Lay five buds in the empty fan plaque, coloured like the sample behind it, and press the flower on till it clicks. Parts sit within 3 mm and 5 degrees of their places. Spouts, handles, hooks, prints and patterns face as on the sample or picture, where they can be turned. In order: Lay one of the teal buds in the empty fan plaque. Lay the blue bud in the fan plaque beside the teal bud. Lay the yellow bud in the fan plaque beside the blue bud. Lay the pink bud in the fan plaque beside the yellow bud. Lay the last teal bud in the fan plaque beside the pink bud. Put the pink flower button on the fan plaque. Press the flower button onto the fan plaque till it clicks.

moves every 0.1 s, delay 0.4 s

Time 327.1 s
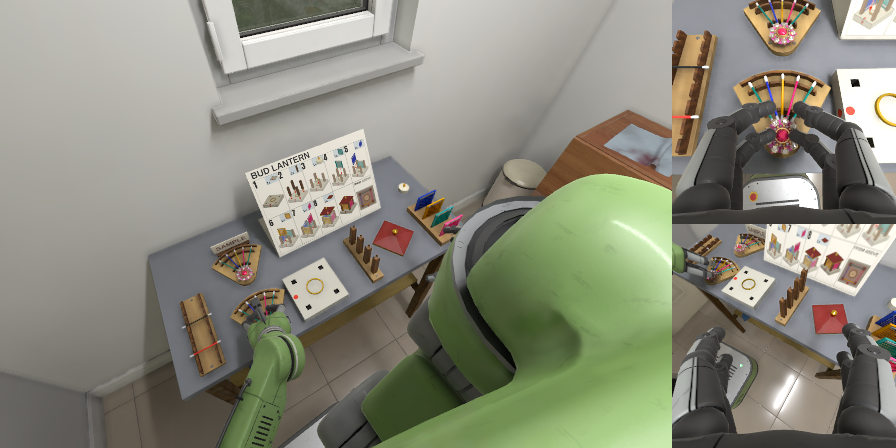C552 R566647345436569532545500589126t518426647i518574647m482574647r482426647e545612279 L457687323467575558587500549018t518517647i518483647m482483645r482514645e455634214

L498508498t500512500i500488500m500483503r500523503
L499504499t500516500i500483500m500474502r500532502
L498500498t500515500i500484500m500467501r500536500
L498495498m500469500r500520499
L499487499m500488499r500499499
L500479498m500505499r500490500
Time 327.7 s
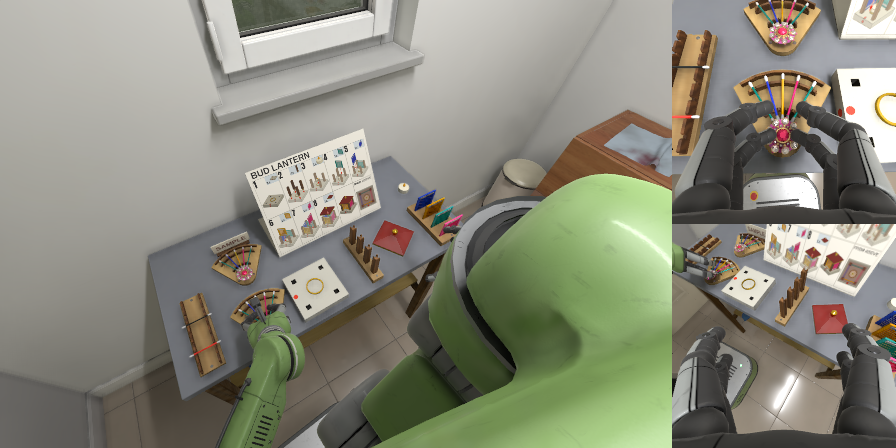C552 R566647345436569532545500589126t518426647i518574647m482574647r482426647e545611279 L457687323468575557587500549028t518523647i518478647m482483646r482518646e455634214

L501471496m500510500
L502467495m500509500r500495500
L503468494
L503473494
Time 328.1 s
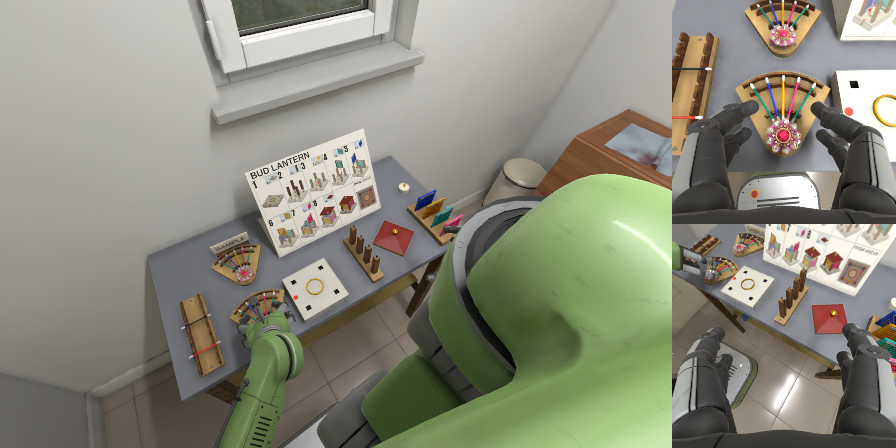C552 R566647345436570532545501589126t518426647i518574647m482574647r482426647e545611278 L457683322468576557587500549058t518538647i518463647m482452647r482545646e455633213

L502482495r500499500
L500490497
hold
hold
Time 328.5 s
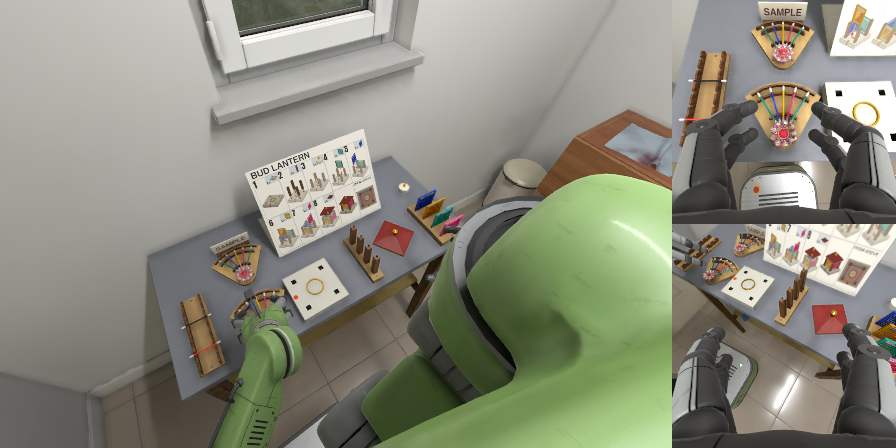C552 R566647345436570532545501589126t518426647i518574647m482574647r482426647e545611278 L458670320468576557587500549059t518538647i518463647m482462647r482539647e454631212

hold
hold
hold
hold
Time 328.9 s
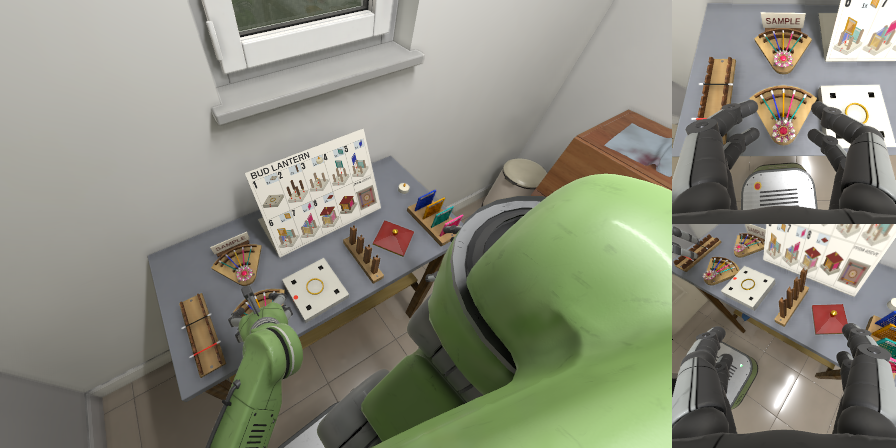C552 R566647345436570532545501589126t518426647i518574647m482574647r482426647e545611278 L458666319468576557587500549059t518538647i518463647m482462647r482538647e454630211

hold
hold
hold
hold
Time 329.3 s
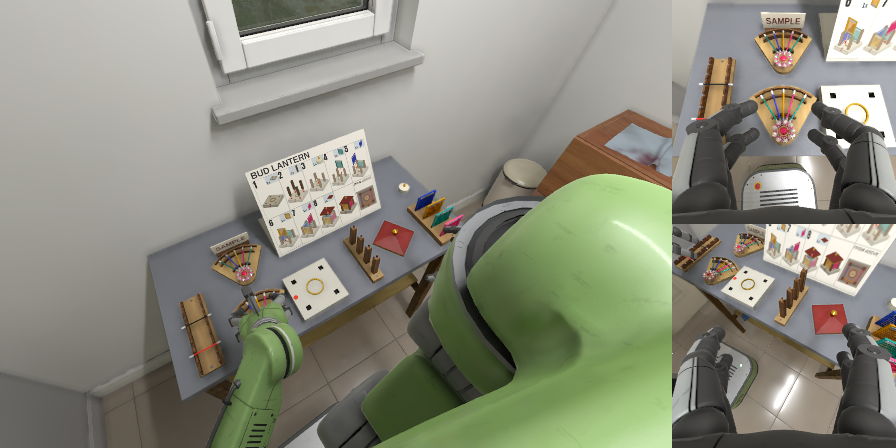C552 R566647345436570532545501589126t518426647i518574647m482574647r482426647e545611278 L458666319468576557587500549059t518538647i518463647m482462647r482538647e454630212

L500499499
hold
hold
hold
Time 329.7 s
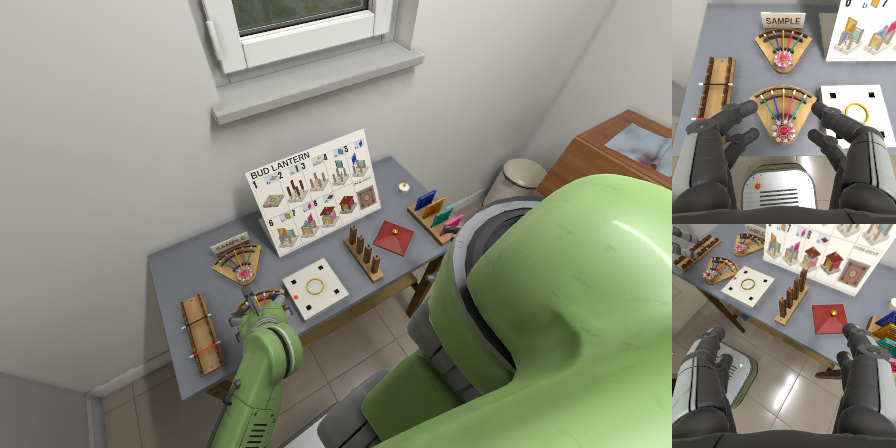C552 R566647345436570532545501589126t518426647i518574647m482574647r482426647e545611278 L458666319468576557587500549059t518538647i518463647m482462647r482538647e454630212

done
